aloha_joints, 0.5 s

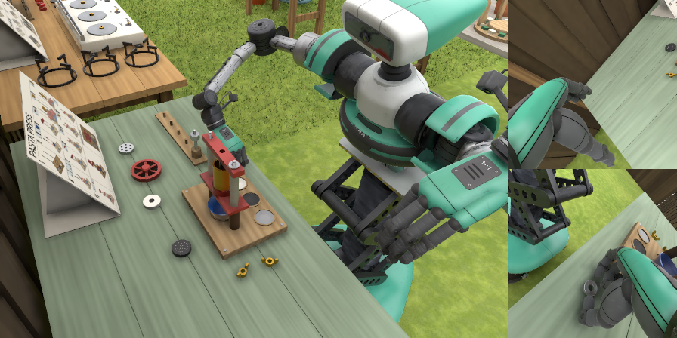R joints 73 83 -76 113 118 -70 -86, 383 -272 763, 0 0 -100, -26 97 0, 21, tips 17 22 106, 17 72 108, 6 44 74, -10 40 66, -21 39 60. L joints 104 66 -29 90 86 -115 4, 459 398 1185, 0 0 -100, -95 30 0, 96, tips 15 12 123, 21 -106 124, 4 -106 125, -13 -107 122, -28 -104 102. Torso joints 158. Base. Camera 836 561 1592, -40 -63 -67, -86 51 3
[1.812, 1.154, -0.498, 1.577, 1.503, -2.000, 0.067, 1.00, 0.015, 0.012, 0.123, 0.021, -0.106, 0.124, 0.004, -0.106, 0.125, -0.013, -0.107, 0.122, -0.028, -0.104, 0.102, 1.282, 1.447, -1.330, 1.977, 2.061, -1.218, -1.493, 0.22, 0.017, 0.022, 0.106, 0.017, 0.072, 0.108, 0.006, 0.044, 0.074, -0.010, 0.040, 0.066, -0.021, 0.039, 0.060, 0.158, 0.000, 0.000, 0.000]

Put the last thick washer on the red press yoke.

[1.814, 1.151, -0.500, 1.576, 1.501, -2.000, 0.068, 1.00, 0.015, 0.012, 0.123, 0.021, -0.106, 0.124, 0.004, -0.106, 0.125, -0.013, -0.107, 0.122, -0.028, -0.104, 0.102, 1.264, 1.435, -1.339, 1.961, 2.052, -1.200, -1.509, 0.14, 0.018, 0.026, 0.106, 0.018, 0.065, 0.107, 0.006, 0.043, 0.074, -0.010, 0.040, 0.065, -0.021, 0.039, 0.060, 0.158, 0.000, 0.000, 0.000]
